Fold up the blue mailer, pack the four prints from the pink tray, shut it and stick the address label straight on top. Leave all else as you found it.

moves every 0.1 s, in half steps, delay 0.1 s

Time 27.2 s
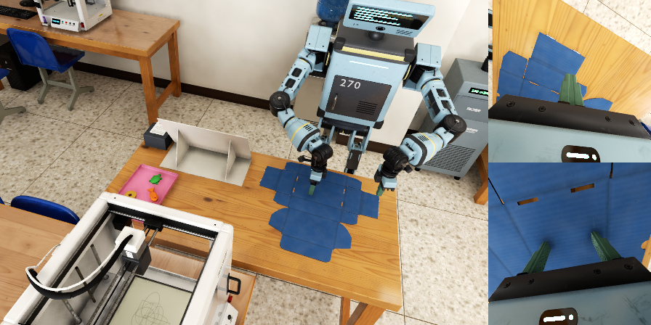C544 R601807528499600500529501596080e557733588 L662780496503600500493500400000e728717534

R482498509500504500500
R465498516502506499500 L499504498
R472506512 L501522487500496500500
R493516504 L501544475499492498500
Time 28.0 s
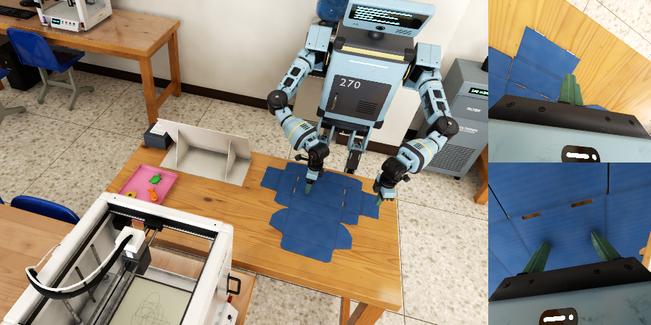C544 R599807529499600500532500595080e556733589 L663792489504600500500500400000e719723536

R543514492 L502554464498490499500
R541514492501496498500 L502550464498492501500
R541514490501494498500 L502532477498496501500
R540516493
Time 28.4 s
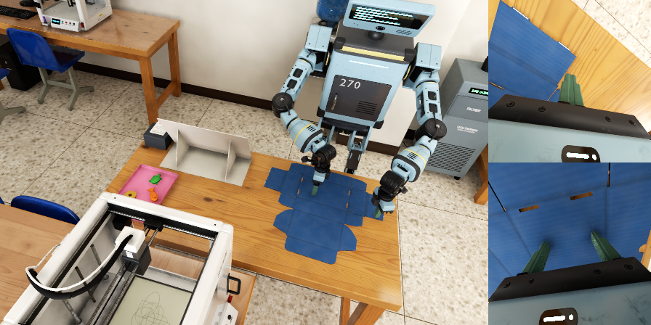C544 R605807527499600500530500595080e560734586 L663802482505600499506499400000e711726538

R524520497
R507524504
hold
hold
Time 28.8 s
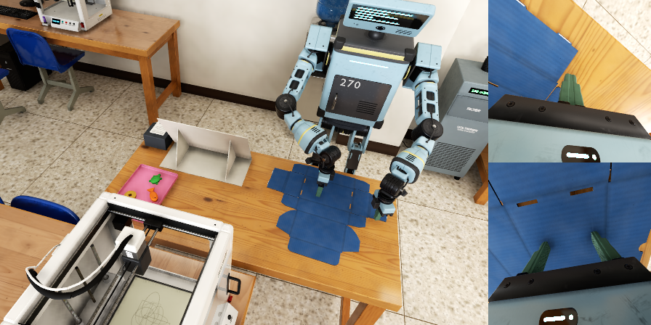C544 R609807525500600500529500596080e563734585 L663803481505600499506498400000e709726538

R501524504
hold
L501500496
L498500494
L498500494
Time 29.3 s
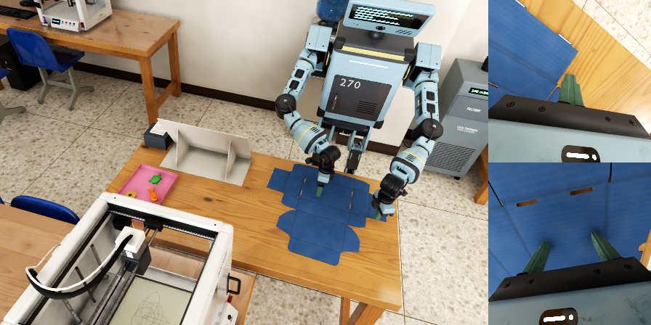C544 R609807525500600499529500596080e563734585 L664804481505600499506498400000e709726538

hold
hold
L489506491492502502500
L478512488487504504500
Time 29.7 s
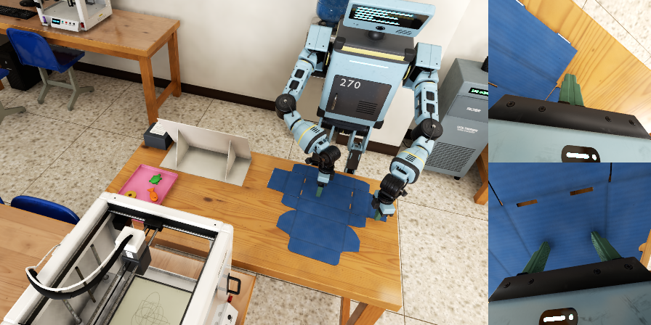C544 R609807525500600499529500596080e563734585 L663804481504600498506498400000e709726538

L473516487483506505500
L475516486483506505500
L485518490488504503500
L493518496
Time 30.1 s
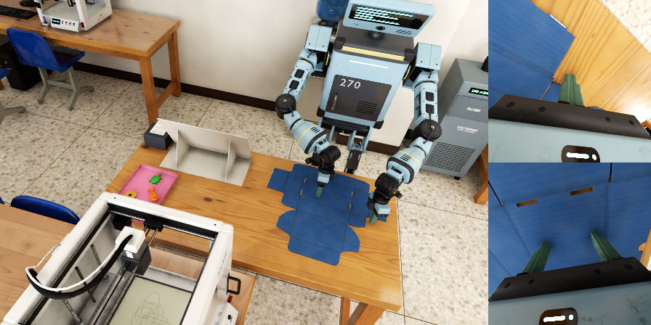C544 R609807525500600499529500596080e563734585 L658807479501599485502485401000e709729539

L490512501
L482506503
L473506508
L469506509
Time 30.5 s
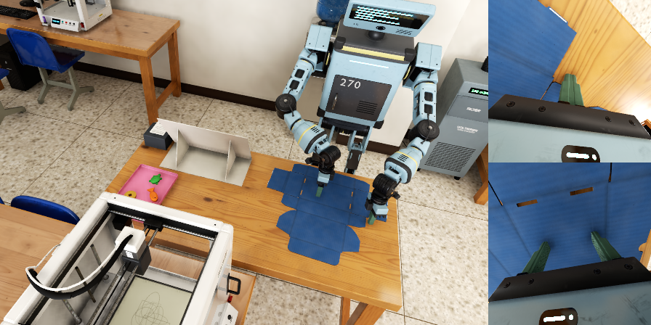C544 R609807525500600500529500596080e563734585 L656808479501599485502485401000e706729540

L477502507
L481498505e491492498
L481490505e498488494
L481480505e504488493
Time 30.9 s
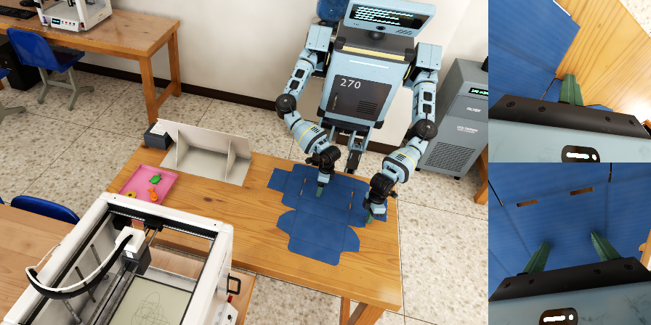C544 R609807525500600500529500596080e563734585 L655807479502599484502484401000e705728540

L479472506e506488492
L473466508503502503500e506486492
L465460510501506504500
L456458515501514504500
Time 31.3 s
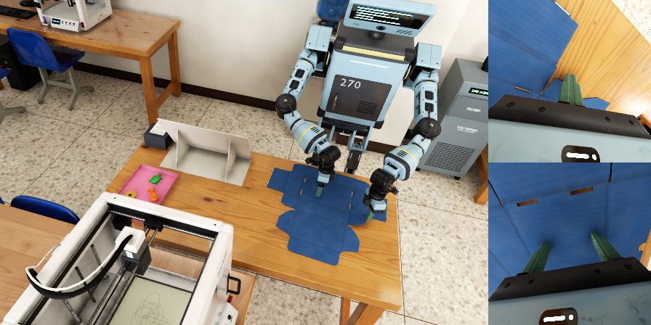C544 R609807525500600500529500596080e563734585 L654801480503599484502484401000e707725538

L439458519499520504500
L426466523499526504500
L429480520497526503500
L429496520497526503500
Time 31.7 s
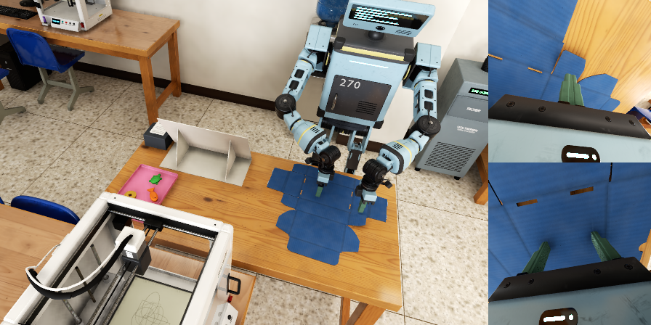C544 R609807525500600499529500596080e563734585 L641793484498598483487483402000e704722537

L433524519496526501500
L440544517496524501500
L456562513496516501500
L473558506
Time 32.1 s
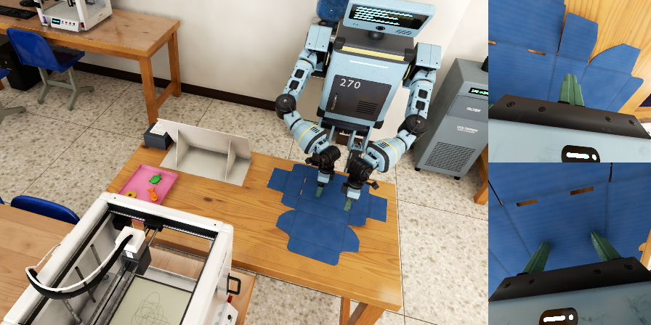C544 R609807525500600499529500596080e563734585 L627800489494598480469480407000e691726543

L496504499500502500500
L515440496e545468468
L545422498504492499500e577460457
L567438510510484497500e585470463
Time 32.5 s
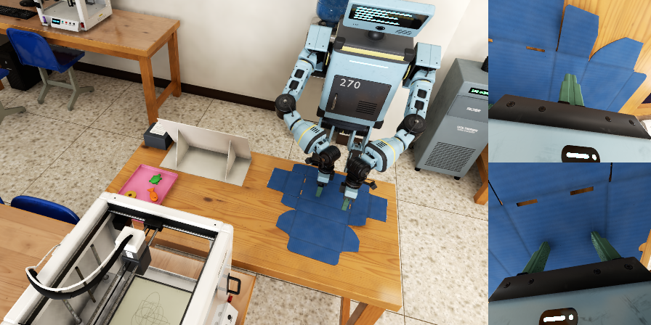C544 R609807525500600499529500596080e563734585 L628795489494598480469479407000e693724541

L583464522513478494500
L590478533515476494500
L589494550513478494500
L581500564511482495500
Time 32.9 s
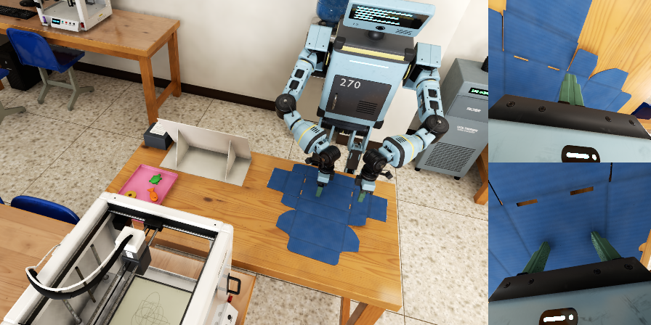C544 R609807525500600499529500596080e563734585 L648788496500599488485488402000e717720535

L573504575509486495500
L568506578508488498500e583504507
L566508579508488498500e578502511
L566510579509486495500
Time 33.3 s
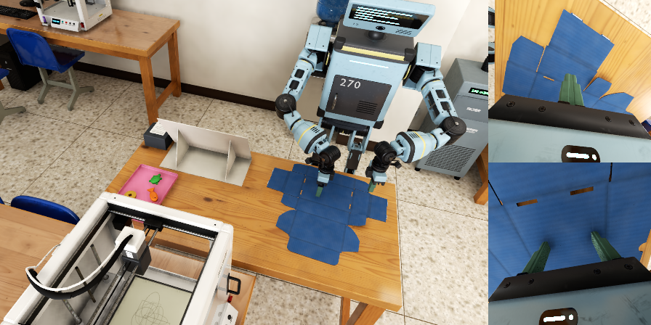C544 R609807525500600499529500596080e563734585 L662788512503600493494493400000e735721537

L563518576509488495500
L557534569507488496500
L539562543
L518580518504498499500
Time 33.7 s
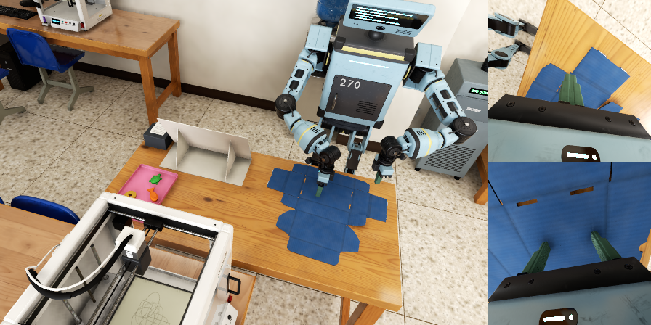C544 R609807525500600499529500596080e563734585 L674796526505600497502497400000e746725541

L503558503
L500522500
hold
hold
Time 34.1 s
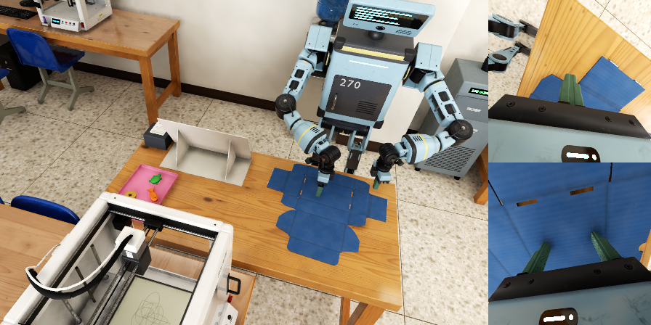C544 R609807525500600499529500596080e563734585 L674803527506600498502498400000e745729543

L499502498
hold
L499504498
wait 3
L514476484487500504500
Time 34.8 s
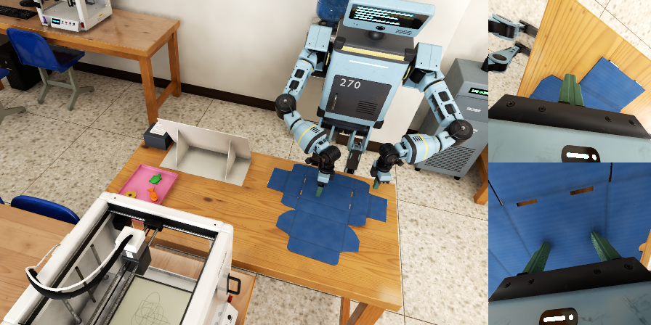C544 R609807525500600499529500596080e563734585 L675803527506600498501498400000e745729543

L525456464476500509500
L509462437479500508500e522470496
L480482416
L459494406498500501500
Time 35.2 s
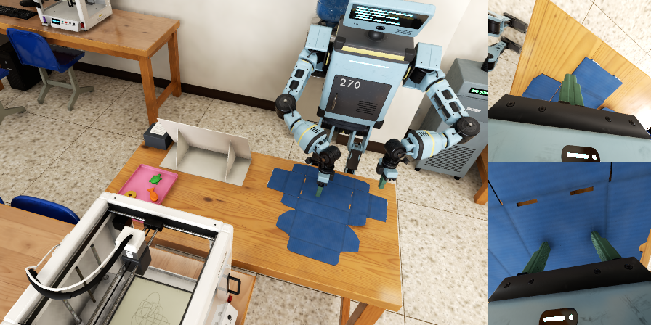C544 R609807525500600499529500596080e563734585 L678797520501599486502486401000e751724543

L454500405
L454502405
L454502405
L455504407
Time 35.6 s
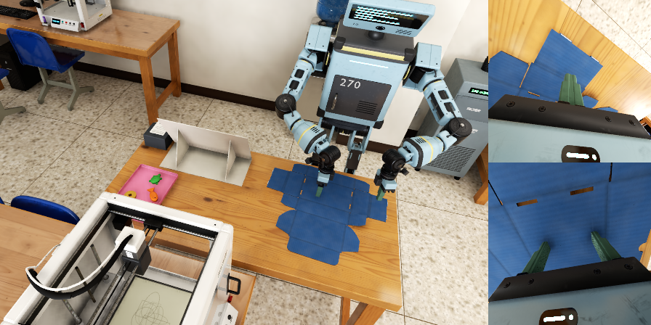C544 R609807525500600499529500596080e563734585 L667796498501599486502486401000e733724537

L455508409
L464530423
L474552445
L488544472
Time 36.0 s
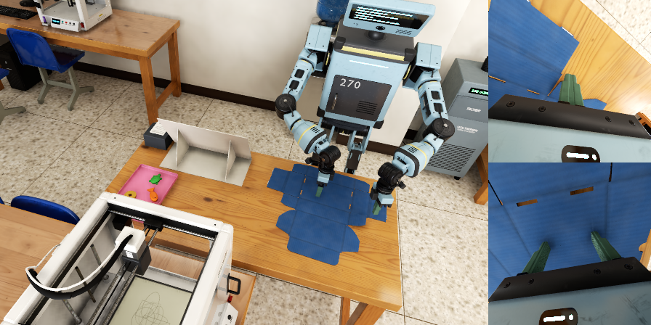C544 R609807525500600499529500596080e563734585 L659800481501599486502486401000e713726538

L495518489
hold
hold
hold
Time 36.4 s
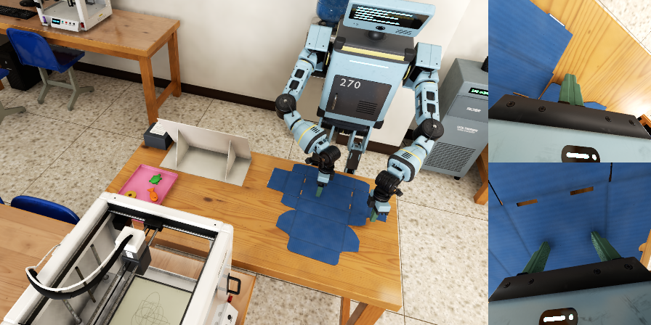C544 R609807525500600499529500596080e563734585 L658803478501599485502485401000e710726538

hold
L502504499
hold
hold
hold
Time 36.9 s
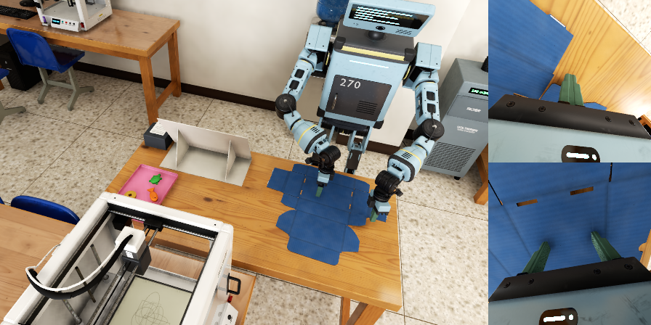C544 R609807525500600499529500596080e563734585 L658803479501599485502485401000e711727538

L497516497
L497530497
L498532499
L497524497
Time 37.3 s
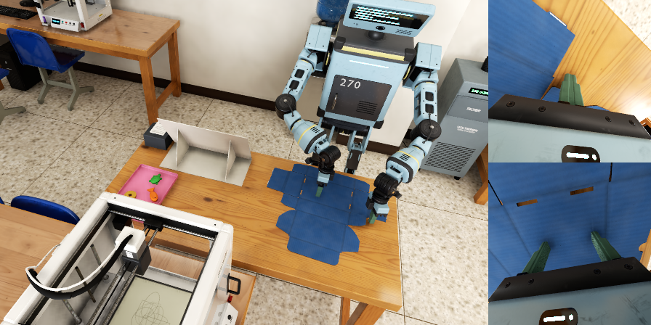C544 R609807525500600499529500596080e563734585 L658808479501599486502486401000e708729539

L488514501
L478510504
L467510509
L462508511
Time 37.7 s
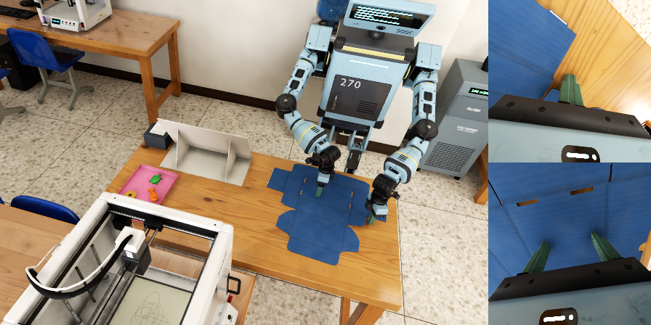C544 R609807525500600500529500596080e563734585 L656808479502599485502485401000e705729540

L469506509
L479502506
L479494506
L479484506e508488491
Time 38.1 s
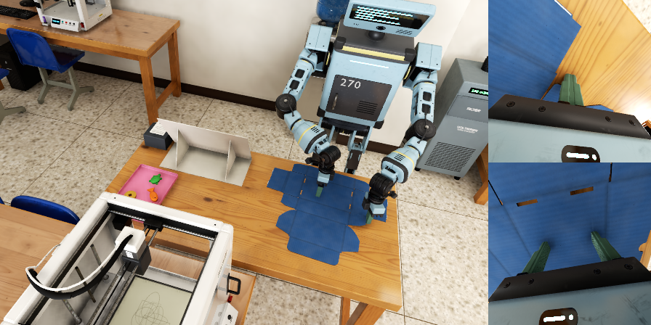C544 R609807525500600500529500596080e563734585 L654808479503599485502485401000e704729540

L475474507e509482489
L473468508501502504500e506484492
L467464509501508504500e505484495
L462462511499514502500
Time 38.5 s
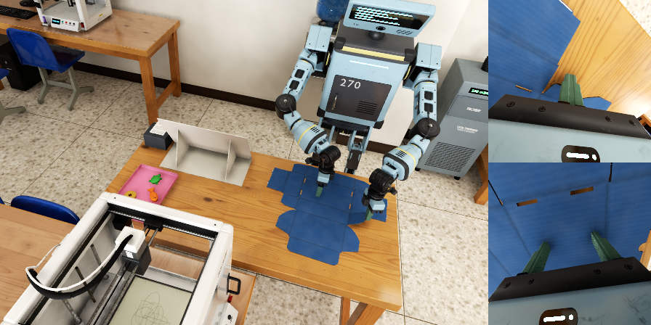C544 R609807525500600500529500596080e563734585 L651800481501599485500485401000e706725538

L450464514497520503500
L437466520497524503500
L427480523496526501500
L427500523496526501500
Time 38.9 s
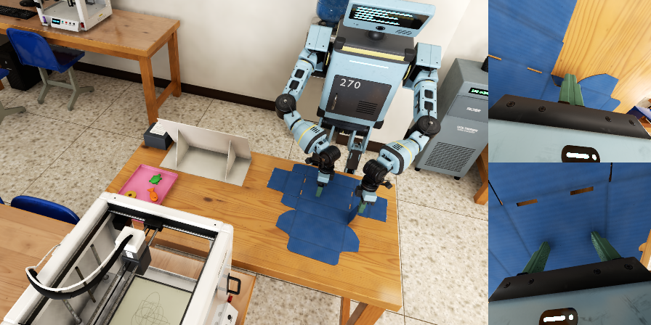C544 R609807525500600499529500596080e563734585 L639793485497598482484482403000e702722538

L433522521496526501500
L444542516496524501500
L458560512498516501500
L475560507498508501500
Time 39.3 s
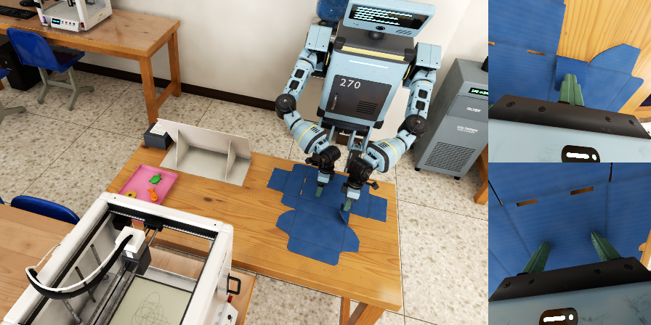C544 R609807525500600499529500596080e563734585 L628799488494598481469480407000e694724541

L496504499
L515442494500498500500e543470469
L541420499504492499500
L565438510510486497500
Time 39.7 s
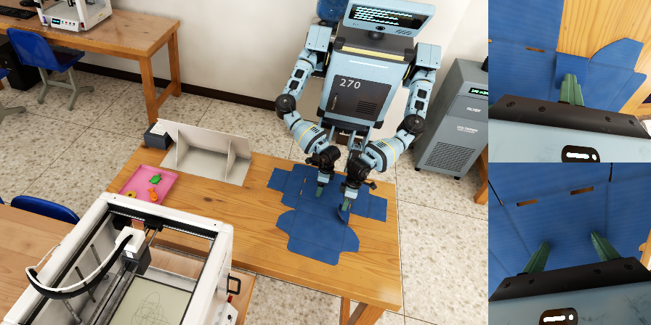C544 R609807525500600499529500596080e563734585 L630794489494598480470480407000e697722539

L583464522513478494500
L590480533515474494500
L586494548513478494500
L580500562511484495500e593500497
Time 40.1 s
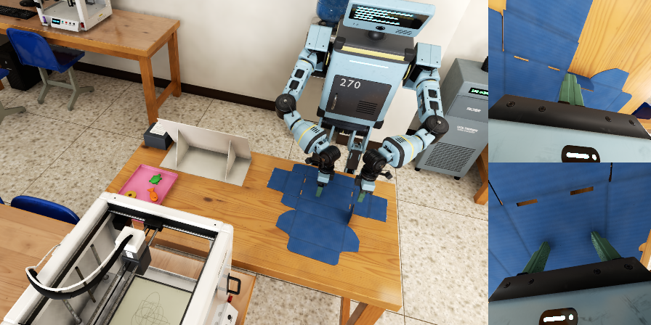C544 R609807525500600499529500596080e563734585 L646788495500599487483488402000e712720536

L573506573510486497500e588500502
L568506576510486497500
L566508579509488495500
L566510579507488496500
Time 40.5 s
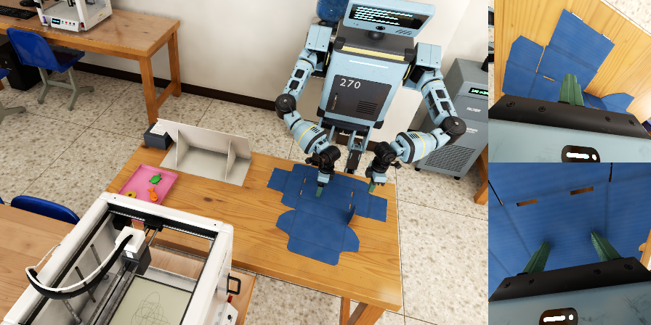C544 R609807525500600499529500596080e563734585 L662789512503600494494494400000e734721537

L563518576507488496500
L559534568507488496500
L537562543506492498500
L516582518
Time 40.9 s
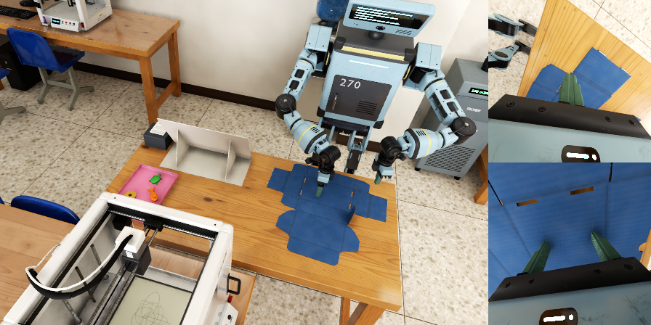C544 R609807525500600499529500596080e563734585 L673794526505600497501497400000e745724540

L503558503502500499500
L500522500
hold
hold
L501516498
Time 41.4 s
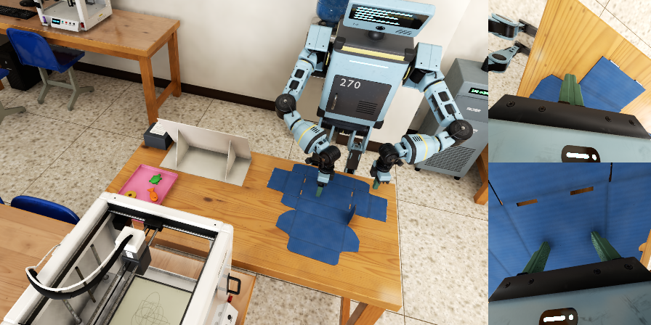C544 R609807525500600499529500596080e563734585 L674803527505600498501498400000e745729543

L503530495500502500500e496506501
L501530498
L497522497
L490514503
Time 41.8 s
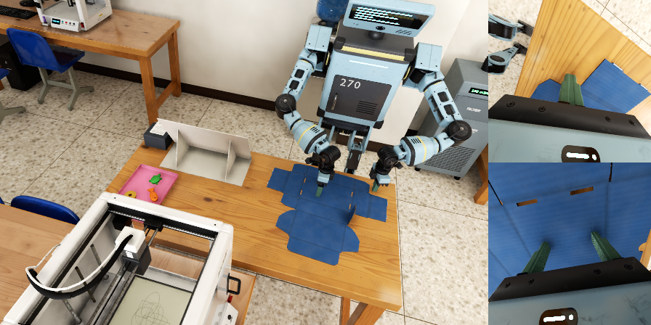C544 R609807525500600499529500596080e563734585 L675808527505600498500498400000e744730543

L483506505
L473506508
L469506509
L477504507
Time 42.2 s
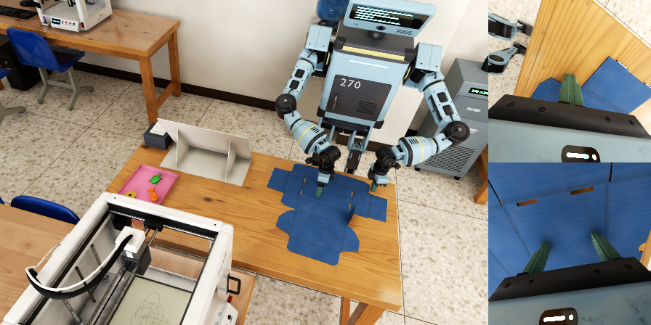C544 R609807525500600500529500596080e563734585 L673809527506600498500498400000e742731543

L481500505
L483490505
L481480505
L480470504
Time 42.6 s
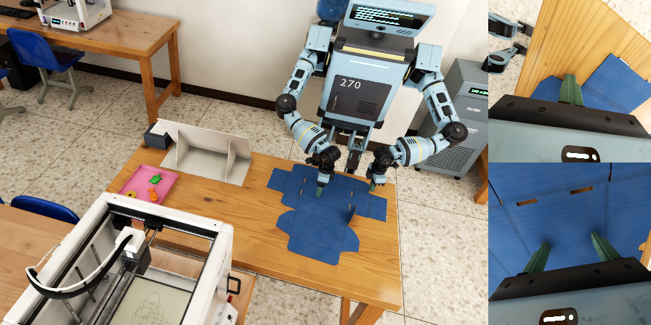C544 R609807525500600500529500596080e563734585 L672808528507600498500498400000e741731542

L478464502
L471460506502506506500
L462456511502512506500
L449458517504516507500
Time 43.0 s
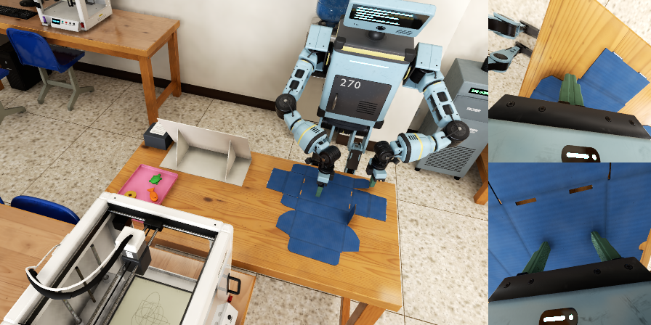C544 R609807525500600500529500596080e563734585 L669800529507600498498498400000e740727540

L440468521504520507500
L432484525504522507500e455496488
L438494522504522505500
L441506521503522503500
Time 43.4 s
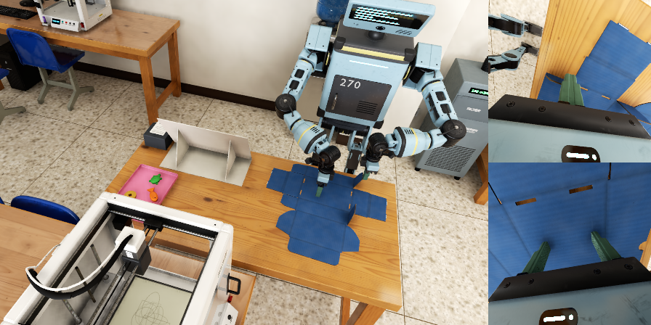C544 R609807525500600499529500596080e563734585 L657793533503600499483499401000e731726538

L445518520501520504500
L451532516501518504500
L460544512501516504500
L472554510501510502500
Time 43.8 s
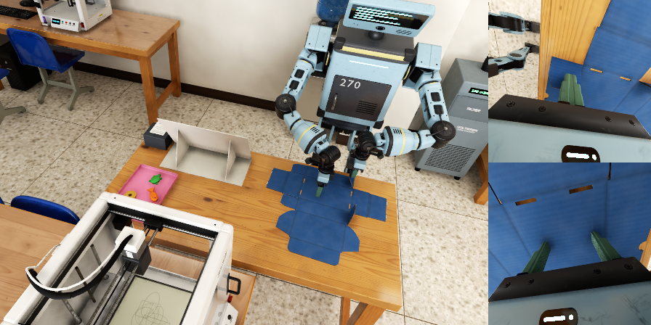C544 R609807525500600499529500596080e563734585 L646798537501600500469500405000e721730539

L485548506
L503492497
L521432486500498500500
L545416467499490498500e548450480
